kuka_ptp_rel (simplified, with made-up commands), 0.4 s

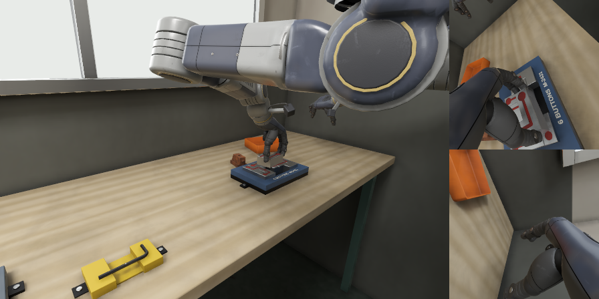R joints 87 87 -105 101 20 -44 38, 515 -522 166, 23 -61 -76, 97 7 23, 86, tips 15 -5 125, 23 94 128, 6 98 125, -10 40 66, -22 39 59. L joints 9 90 -107 79 108 -38 -23, 454 -116 101, 0 0 -100, -10 99 0, 71, tips 15 -5 125, 23 -91 125, 6 -91 125, -10 -43 56, -22 -42 51. Torso joints 588. Base. Camera -19 515 377, 71 -62 -32, -65 -76 2

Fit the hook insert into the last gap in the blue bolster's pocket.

R: PTP_REL {A1 -0.03, A2 -0.16, A3 -0.06, A4 0.06, A5 -0.26, A6 -0.12, A7 0.10}
R: GRIP(86.3)
L: PTP_REL {A1 -5.82, A2 -4.39, A3 2.16, A4 -7.21, A5 1.66, A6 -2.63, A7 -7.80}
L: GRIP(56.0)
SET_torso({t1 1.1})
